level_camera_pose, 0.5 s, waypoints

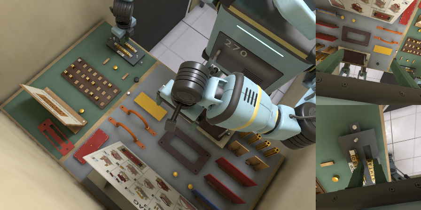R -66 1062 736, -1 100 -1, 64 1 77, 22. L 115 716 253, 0 100 0, -78 0 62, 110. Base. Camera 1115, 8 93 36, 100 -9 0
R484766434499600499564501577022 L529679313500600500422500562110 B500500500

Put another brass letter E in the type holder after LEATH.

R444763404500600499564501577022
